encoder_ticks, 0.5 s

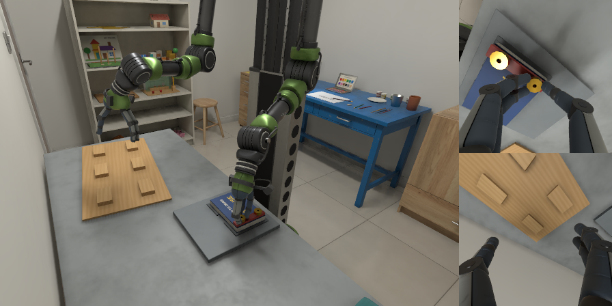R joints -13 8 90 -39 -78 -100, 579 -174 223, 19 5 -98, -47 88 -5, 122, tips 0 -70 146, 12 69 147, -12 69 147. L joints 9 -7 82 -12 -35 -162, 454 295 66, 0 0 -100, 94 34 0, 16, tips 0 18 145, 12 -16 146, -12 -16 146. Torso joints 834. Base. Camera 957 701 611, -65 -60 -46, -69 73 2
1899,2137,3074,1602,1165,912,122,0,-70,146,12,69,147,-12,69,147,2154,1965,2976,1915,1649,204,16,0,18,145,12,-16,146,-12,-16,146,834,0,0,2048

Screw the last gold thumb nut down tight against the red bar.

1899,2137,3074,1602,1165,912,122,0,-69,146,12,68,147,-12,69,147,2071,2015,2927,1589,1369,887,27,0,23,144,12,-21,146,-12,-20,146,834,0,0,2048
